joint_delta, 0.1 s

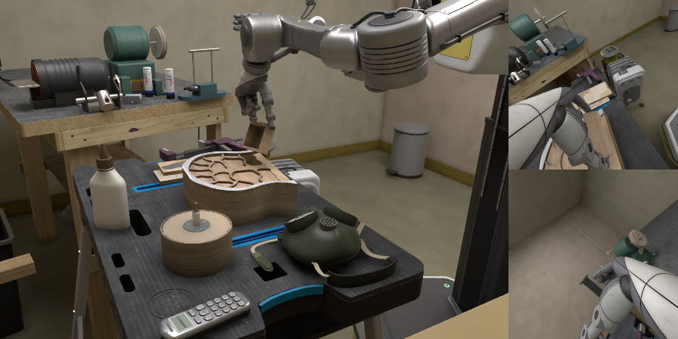R joints 10 40 5 114 -117 27 -109, 625 -241 405, 49 87 1, 87 -49 11, 104, tips 9 -10 133, 25 112 135, 7 113 135, -11 113 131. L joints 59 47 -60 108 77 -67 11, 598 89 178, -23 10 -97, -48 85 21, 58, tips 10 0 135, 17 -101 136, 7 -49 67, -11 -46 60. Torso joints 765. Camera 604 1146 458, 1 -93 -36, -100 -2 0

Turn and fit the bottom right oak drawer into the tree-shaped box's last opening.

R500501500500501499499500 L526460520380625470426485t499485501i501515501m500500500r500500500
